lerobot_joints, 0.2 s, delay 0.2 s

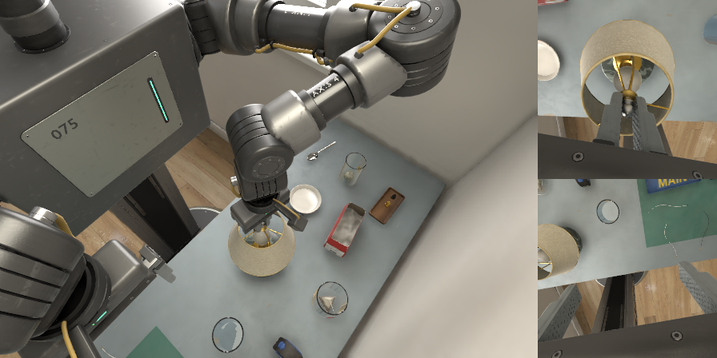R joints 133 29 -95 137 -71 37 -158, 348 -168 439, 0 0 -100, 0 -100 0, 110. L joints 105 9 -107 134 -69 1 -159, 347 90 239, 0 0 -100, -22 -98 0, 13. Torso joints 790. Base. Camera 506 -93 840, -31 40 -86, 78 63 1
{"right_j1.pos": 133.2, "right_j2.pos": 28.9, "right_j3.pos": -95.3, "right_j4.pos": 136.8, "right_j5.pos": -71.1, "right_j6.pos": 36.8, "right_j7.pos": -157.5, "right_grip.pos": 100, "left_j1.pos": 105.2, "left_j2.pos": 9.0, "left_j3.pos": -106.9, "left_j4.pos": 134.1, "left_j5.pos": -69.3, "left_j6.pos": 1.1, "left_j7.pos": -159.4, "left_grip.pos": 12, "t1.pos": 790.1, "forward.pos": 0.0, "left.pos": 0.0, "turn_left.pos": 0.0}

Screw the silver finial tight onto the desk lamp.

{"right_j1.pos": 133.2, "right_j2.pos": 28.9, "right_j3.pos": -95.3, "right_j4.pos": 136.8, "right_j5.pos": -71.1, "right_j6.pos": 36.8, "right_j7.pos": -157.4, "right_grip.pos": 100, "left_j1.pos": 105.2, "left_j2.pos": 9.0, "left_j3.pos": -106.9, "left_j4.pos": 134.1, "left_j5.pos": -69.3, "left_j6.pos": 1.1, "left_j7.pos": -159.0, "left_grip.pos": 26, "t1.pos": 790.1, "forward.pos": 0.0, "left.pos": 0.0, "turn_left.pos": 0.0}
